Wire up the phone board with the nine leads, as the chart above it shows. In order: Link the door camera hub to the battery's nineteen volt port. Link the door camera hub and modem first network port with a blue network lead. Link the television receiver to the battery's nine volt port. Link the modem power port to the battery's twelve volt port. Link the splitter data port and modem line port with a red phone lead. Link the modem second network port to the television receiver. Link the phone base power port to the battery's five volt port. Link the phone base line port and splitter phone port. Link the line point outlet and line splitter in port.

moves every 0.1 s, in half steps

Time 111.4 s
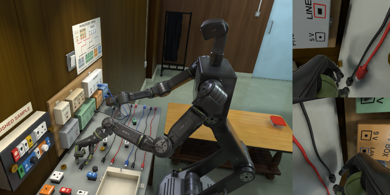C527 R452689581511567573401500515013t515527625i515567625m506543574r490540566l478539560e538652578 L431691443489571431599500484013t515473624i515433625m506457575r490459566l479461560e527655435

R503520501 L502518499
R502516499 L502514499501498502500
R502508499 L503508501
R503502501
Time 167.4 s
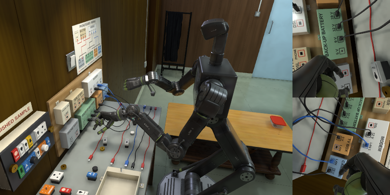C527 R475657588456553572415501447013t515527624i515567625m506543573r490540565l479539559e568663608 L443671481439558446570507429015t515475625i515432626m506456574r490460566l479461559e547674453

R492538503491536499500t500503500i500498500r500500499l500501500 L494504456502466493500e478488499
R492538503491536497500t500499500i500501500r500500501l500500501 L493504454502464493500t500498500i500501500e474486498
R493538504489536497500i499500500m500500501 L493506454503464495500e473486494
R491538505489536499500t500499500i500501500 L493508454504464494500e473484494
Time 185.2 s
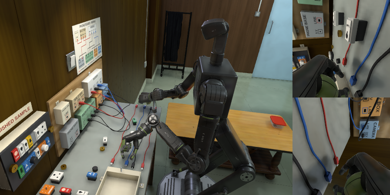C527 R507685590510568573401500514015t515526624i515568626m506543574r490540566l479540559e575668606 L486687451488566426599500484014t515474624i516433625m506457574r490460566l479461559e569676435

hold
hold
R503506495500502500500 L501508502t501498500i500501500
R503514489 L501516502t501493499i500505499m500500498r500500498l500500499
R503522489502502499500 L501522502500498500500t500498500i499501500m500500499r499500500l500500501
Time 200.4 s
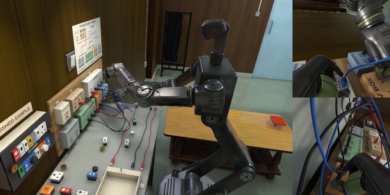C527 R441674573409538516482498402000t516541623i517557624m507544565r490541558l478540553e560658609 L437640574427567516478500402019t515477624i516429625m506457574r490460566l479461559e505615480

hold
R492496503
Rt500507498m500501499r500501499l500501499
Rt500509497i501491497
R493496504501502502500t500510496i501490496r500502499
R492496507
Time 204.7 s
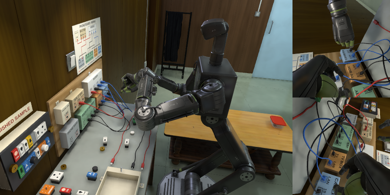C527 R472660587420543541452493412015t515527624i516569625m506544574r490540566l479539560e585668611 L473637538425566495507501400019t515477624i516429625m506457574r490460566l479461559e506624445

R546504529494532496500t500498501i500500501 L542530410497472499500
R546504529494532496500t500503500i500498500 L536532410499470498500t500495499i500505499m500500499r500500499
R545504527494532494500t500499500i500501500 L529534410499468498500t500501500i499500500m500500501r499500500
R545504527494530494500t500499500i499500500 L519538411497466499500t500496500i500504500m501500500
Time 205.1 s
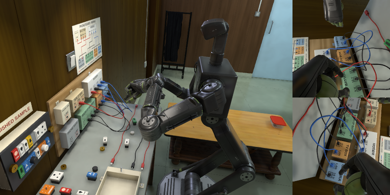C527 R482661594433549556433491426014t515527624i516568625m506544574r490541566l479539560e592674602 L480644518429567479529501404016t515475624i515431625m506457574r490460566l479461559e511628433

R546502529496530495500t500499500 L513540413497466499500t500502501i500498501m500500501r500500501
R546504529496532495500t500505499i500496499m500500499l500501499 L508542415498464501500t500496499i500504499m500500499r501500500
R546504529494532494500t501500500i501500500m500499500l500501500 L504542417498464501500t500501500i499500500m499500500
R544502530494532494500t501504499i501496499e514514453 L503544415500464500500t500496499i500505499r500500499
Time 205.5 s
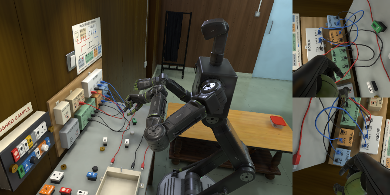C527 R492663601449554567418491444012t515529624i516567625m506543574r490541566l479539559e597678593 L481654499437567461553501415014t515473624i515433625m506457574r491460566l479461559e518633424

R544502530494530496500t500498501i500500501m500500501e512512454 L502542417500464500500t500500501i500501501m500500501r499500500
R540502527496528495500t500503500i500498500m500501500e510510467 L502538423498466501500t500497500i500503500m500499500
R535504522496524495500t500508498i500493498m500500497r500500498l500500498e507504489 L502532436497472499500t500502500i500499500m500499501
R525500517497516497500t499498500i499500500m499500500r500499500l500499500e504500499 L502522455500480500500t500501500
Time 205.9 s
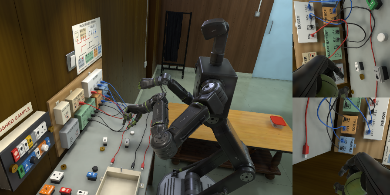C527 R501663607464558573408492461005t516533623i516562624m506544573r490541565l478540559e599679587 L482662483447567447571500429012t515473624i515434625m506456574r490460566l479461559e524636416

R515500512497510499500m500500501 L501512472500488500500
R508500506 L503504489500494500500
R504498501500502500500r500500501 L501500496
R502498499
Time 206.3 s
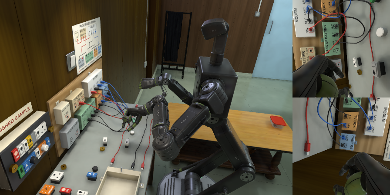C527 R502664608467558574407493464013t514527624i515566625m506544574r490540566l478539560e600679586 L482663480449567446574501432014t515473624i516433625m506456575r490460566l479461559e526636414

hold
Rt501500500
hold
R501498502 L501496504
hold
L501498504
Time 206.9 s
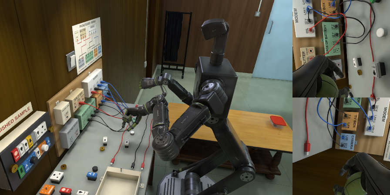C527 R502664608467558574407493464013t515527624i515566625m506544574r490540566l478539560e600679586 L482663481449567446573501432014t515473624i516433625m506456575r490460566l479461559e526636415

hold
hold
hold
B499504500
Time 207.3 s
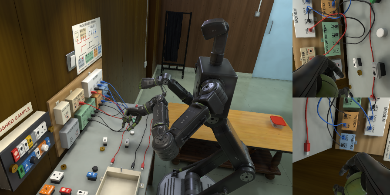C527 R502664608467558574407493464013t515527624i515566625m506544574r490540566l478539560e600679586 L482663481449567446573501432014t515473624i516433625m506456575r490460566l479461559e526636415

B496515500
R501498497 L503498497500500500500 B492530500
B489542500
B488546500
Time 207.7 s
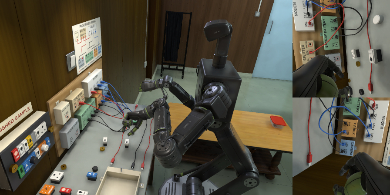C527 R503664594467559574407492464013t515527624i515566625m506544574r490540566l478539560e601679575 L483663467449567445573500432014t515473624i516433625m506456575r490460566l479461559e527636403

B488543500
B491533500
B495518499
hold
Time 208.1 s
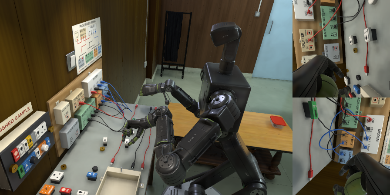C527 R504663580467558574407493464013t515527624i515566625m506544574r490540566l478539560e602679560 L484663453449567446573501432014t515473624i516433625m506456575r490460566l479461559e528637389

hold
hold
hold
hold
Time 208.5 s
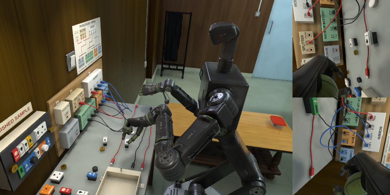C527 R504664583467559574407493464013t515527624i515566625m506544574r490540566l478539560e602679561 L484663456449567445573500432014t515473624i516433625m506456575r490460566l479461559e528636389

hold
hold
hold
hold
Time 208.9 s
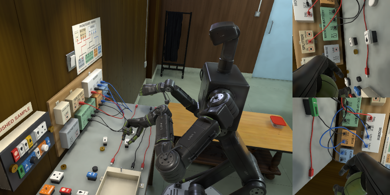C527 R504664582467558574407493464013t515527624i515566625m506544574r490540566l478539560e602679560 L484663455449567446573500432014t515473624i516433625m506456575r490460566l479461559e528636389

R502504499500504500500e498500501 L501502502500496500500
R503508497497508499500e498500501 L501510504500490500500
R503518495497516497500e493500498 L503518508500484500500
R503526495496522495500e490500495 L501526508500476500500
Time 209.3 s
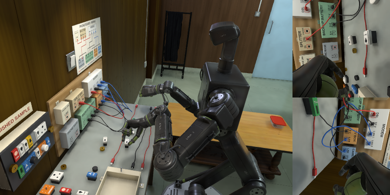C527 R505667581474560576404494473013t515527624i515566625m506544574r490540566l478539560e601679560 L484666456454567441579500439014t515473624i516433625m506456575r490460566l479461559e527639392

R503534495494528496500e485502488 L499534511500470500500
R504538494492532496500e482504485 L502538512498468501500
R511534496494530496500e486502490 L506536506498468501500
R520528502494528496500e493500498 L511530501501472502500e534568544
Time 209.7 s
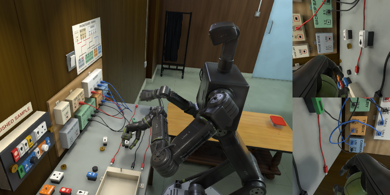C527 R507675581493564576400496494013t515527624i515566625m506544574r490540566l478539560e598680558 L485674457469566432591500459014t515473624i516433625m506456575r490460566l479461559e525646403

R528528509494526496500e501498508 L519530487501474502500e576600538
R540530518494526496500e513500508 L530538471500472500500e595600532
R546530523496524495500e523500499 L533540461498474501500e589574519
R541528522497520497500e528500495 L532538464498480501500e570548506
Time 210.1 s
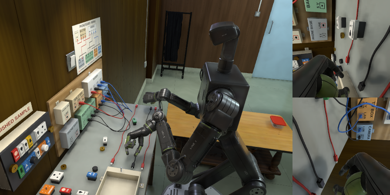C527 R515682585509567574401499513013t515527624i515566625m506544574r490540566l478539560e601680559 L492683451483567427597500478014t515473624i516433625m506456575r490460566l479461559e542665410

R531524517497514499500 L523530473498488501500e551528500
R518518509 L512520485498494501500e532518502
R507510502499502498500 L504512494e518510503
R503504501
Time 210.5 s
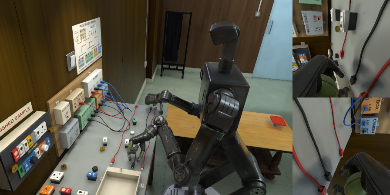C527 R519686586513568572402500518013t515527624i515566625m506544574r490540566l478539560e605680558 L494687448486566426598500482014t515473624i516433625m506456575r490460566l479461559e550670410

R500500500500500500500
hold
hold
R500506494t500502500i500498500e501500504 L503508501503498501500
R500514487t500507499i501493499m500500498r500501498l501501499e503498508 L501516502e519510506
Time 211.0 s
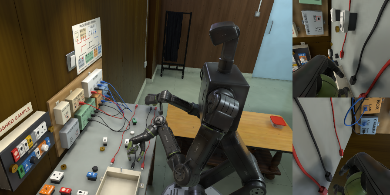C527 R518686586513568572402500517013t515527624i515566625m506544574r490540566l478539560e605680558 L494688448486566426598500482014t515473624i516433625m506456575r490460566l479461559e551670410

R500520487t500502500i500497500m499500500r500501500l501501500e505498503 L500522500e524514509
R501522491i500501500m500500501e508500497 L502522499e523512507
R501520496m500500501r500500501 L502520499e521510506
R501516497 L500516500e517508507
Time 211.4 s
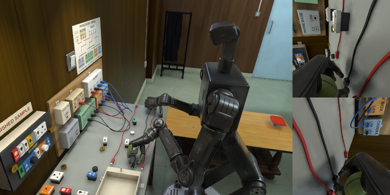C527 R518691584513568573402500517009t515530624i515564625m506544574r490541566l479539559e606680559 L494692448487567427598500483014t515473624i516433625m506456575r490460566l479461559e556673412

R502510499t500499500 L500508500e510506505
hold
hold
Rt500505500i500496500 Lt500496500i500504500
